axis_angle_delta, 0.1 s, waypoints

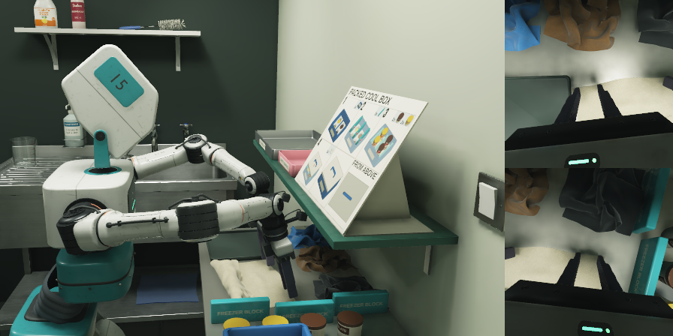R 581 -158 27, 25 1 -97, 7 -100 0, 41. L 557 49 26, 15 2 -99, 14 -99 0, 42. Base. Camera 280 -1344 673, 15 96 -24, 99 -15 1

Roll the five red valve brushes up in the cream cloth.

right position: 0.0 0.0 -0.8; rotation: 0.42 -0.91 -0.01 0.1
left position: 0.0 0.0 -0.8; rotation: -0.33 0.23 0.91 0.6
